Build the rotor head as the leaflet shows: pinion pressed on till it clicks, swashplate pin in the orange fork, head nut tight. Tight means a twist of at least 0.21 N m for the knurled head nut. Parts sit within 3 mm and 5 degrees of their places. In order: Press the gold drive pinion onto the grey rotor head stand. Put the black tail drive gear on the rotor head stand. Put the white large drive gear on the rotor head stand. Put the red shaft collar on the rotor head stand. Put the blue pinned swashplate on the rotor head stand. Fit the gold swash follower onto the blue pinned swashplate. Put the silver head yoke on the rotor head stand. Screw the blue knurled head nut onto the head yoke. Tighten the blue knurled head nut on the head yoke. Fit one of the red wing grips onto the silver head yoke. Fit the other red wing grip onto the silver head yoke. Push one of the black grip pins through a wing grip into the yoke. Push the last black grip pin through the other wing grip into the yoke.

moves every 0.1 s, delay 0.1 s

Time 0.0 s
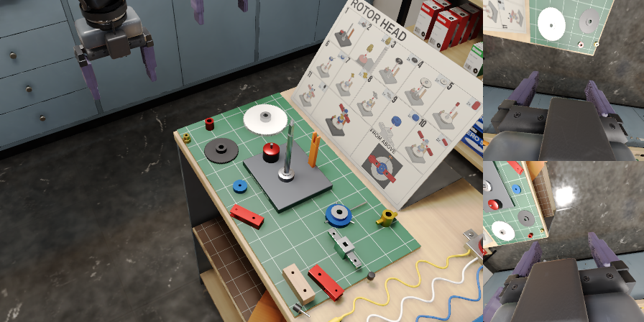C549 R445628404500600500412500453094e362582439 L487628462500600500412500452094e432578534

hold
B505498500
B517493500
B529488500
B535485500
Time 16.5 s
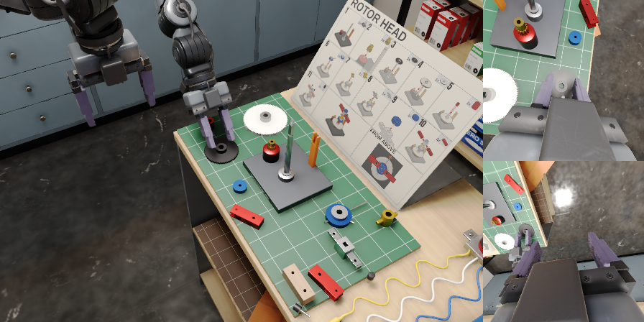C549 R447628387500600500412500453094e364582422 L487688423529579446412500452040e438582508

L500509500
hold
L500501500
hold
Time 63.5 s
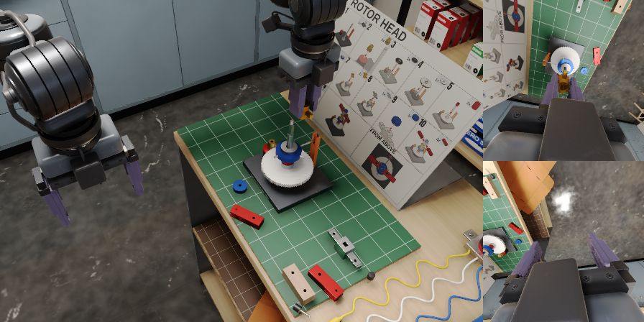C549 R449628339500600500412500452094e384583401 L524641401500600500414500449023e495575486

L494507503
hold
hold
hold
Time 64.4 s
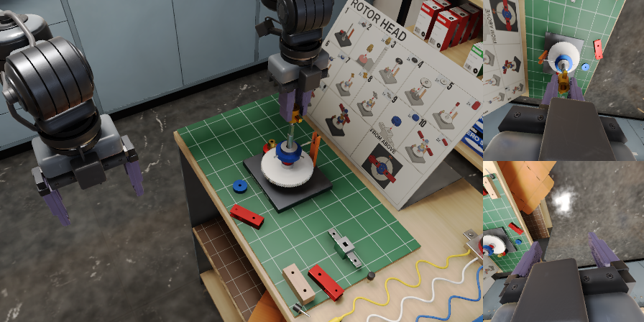C549 R449628339500600500412500452094e384583401 L522645402500600500412500452023e496575487

L500512499
L500512499
L500512500
L500512501
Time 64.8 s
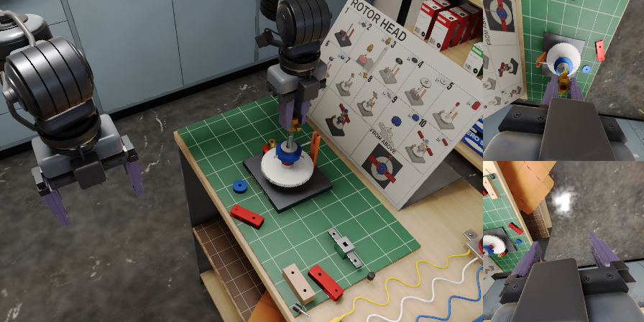C549 R449628339500600500412500452094e384583401 L522651401500600500412500452023e496576486

L500512500
L500513500
L500517500
L500520500
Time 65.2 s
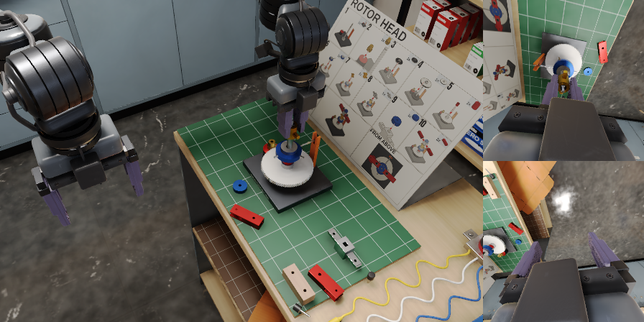C549 R449628339500600500412500452094e384583401 L522657402500600500412500452023e495576484

L500516500
L500510500
hold
L500501500
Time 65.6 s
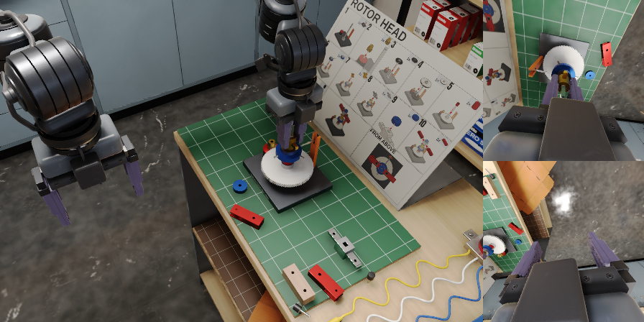C549 R449628339500600500412500452094e384583401 L522663402500600500412500452023e495577482

hold
hold
L500500500500500501511
Le502500500
hold
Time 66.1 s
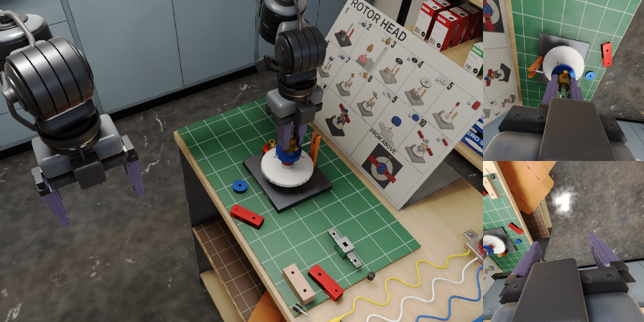C549 R449628339500600500412500452094e384583401 L522663402499600500412499452023e495577482

hold
hold
hold
hold
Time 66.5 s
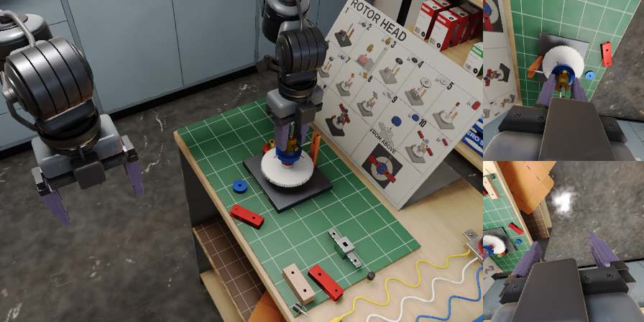C549 R449628339500600500412500452094e384583401 L522663402500600500412499452034e496577482

hold
L503493494500500500504
L508489486
L516501472
L522516462
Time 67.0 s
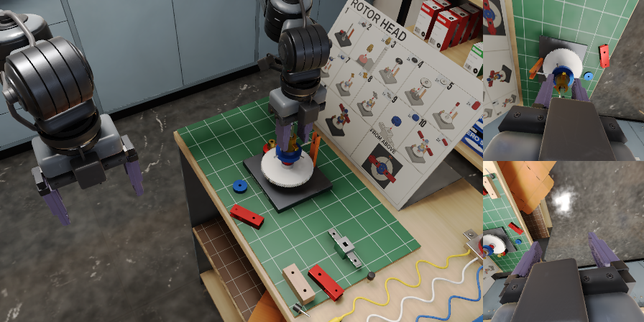C549 R449628339500600500412500452094e384583401 L525661397500600500412499452038e497580477

L525521455
L525521456
L526521457
L525522456
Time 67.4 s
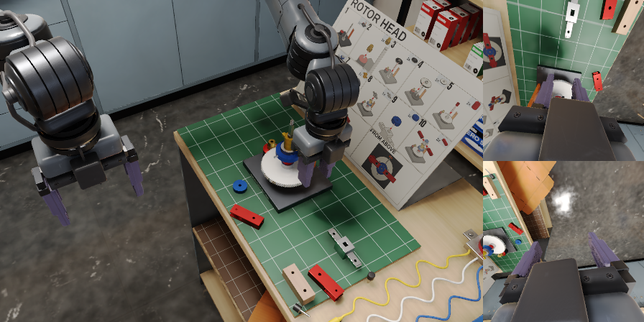C549 R449628339500600500412500452094e384583401 L534669380499600500412499452038e503584460

L525521456
L523520460
L516519472
L508517486
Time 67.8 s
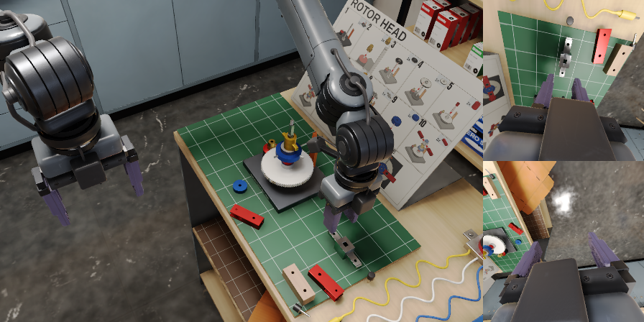C549 R449628339500600500412500452094e384583401 L546680359499600500412499452038e516583432

L503511496
hold
L500500500
hold
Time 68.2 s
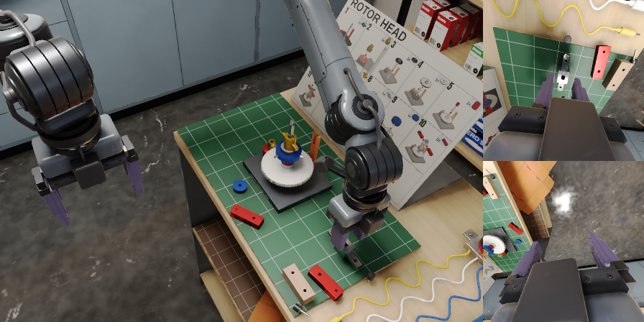C549 R449628339500600500412500452094e384583401 L548684357499600500412499452038e517582429

hold
L500507500
L500514501
L500514500500500499500
L500512500
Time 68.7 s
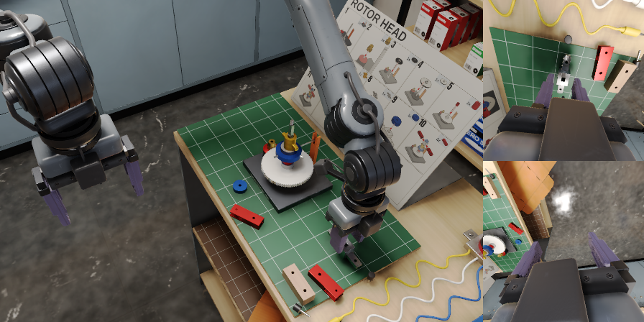C549 R449628339500600500412500452094e384583401 L548688357500600500412500452038e519581426

L500510500
L500508500
L500505500
hold
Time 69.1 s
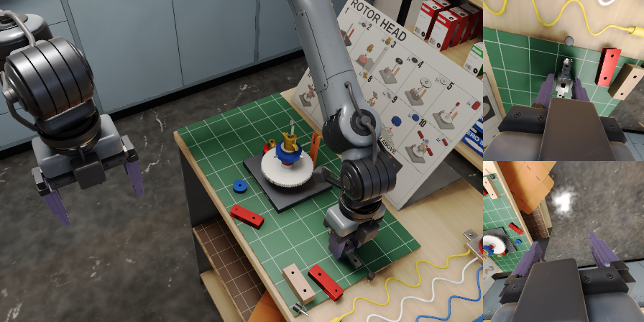C549 R449628339500600500412500452094e384583401 L548692357500600500412500452038e520580422

hold
L500500500500500500462
hold
L500500500
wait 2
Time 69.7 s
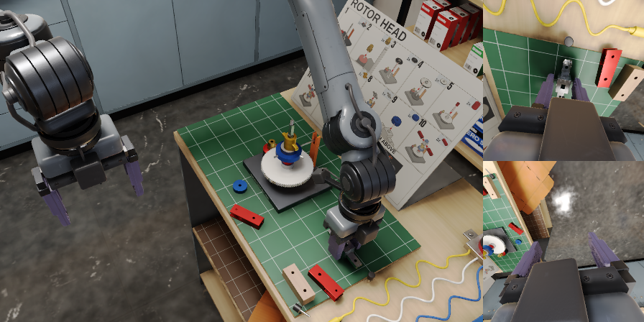C549 R449628339500600500412500452094e384583401 L548692357500600500412500452029e520580422

hold
hold
hold
L499489502
L497477506
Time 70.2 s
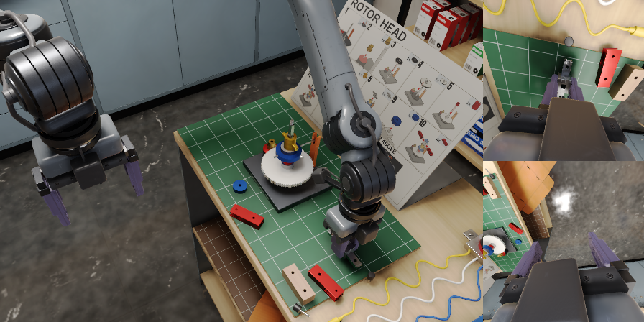C549 R449628339500600500412500452094e384583401 L548692357500600500412500452024e520580422

L492469515
L487463523
L484460528
L483459528
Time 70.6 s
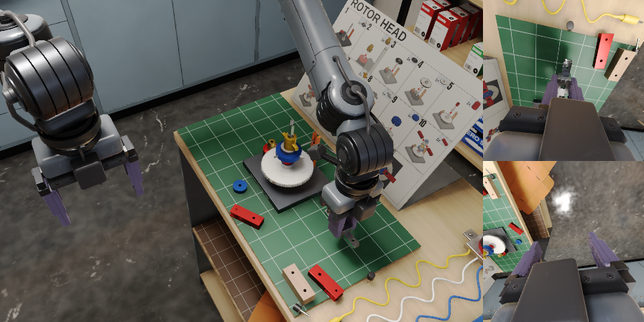C549 R449628339500600500412500452094e384583401 L543676365501600499412500452024e510585445

L484459528
L484459528
L484460528
L483460528
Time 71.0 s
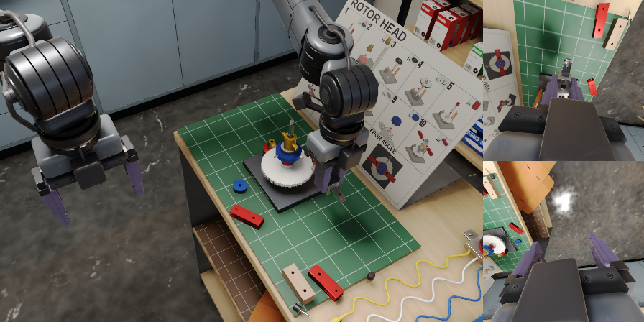C549 R449628339500600500412500452094e384583401 L537660376501600499412500452024e504585458

L483460529
L482463531
L480475536
L479488538
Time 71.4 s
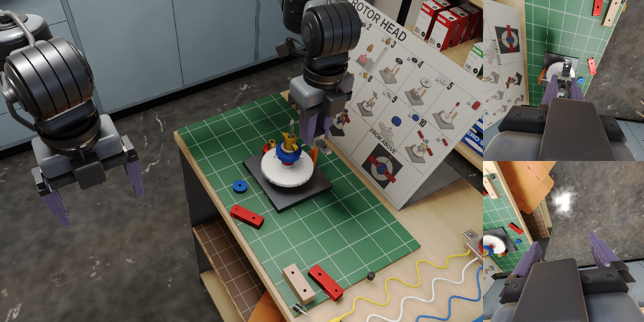C549 R449628339500600500412500452094e384583401 L528642391501600499412500452024e497579479

L483500528
L491508515
L497507506
hold
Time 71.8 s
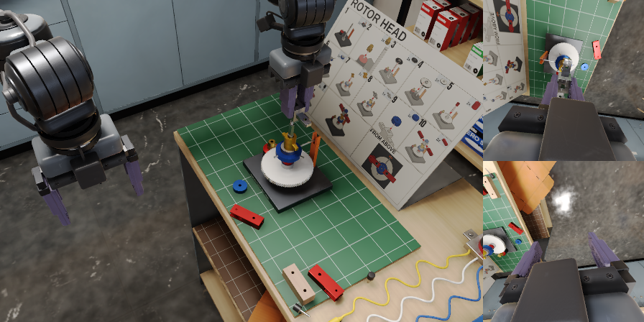C549 R449628339500600500412500452094e384583401 L523642402500600500412500452024e495575487

hold
L500500500
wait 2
L500501500
L500503500
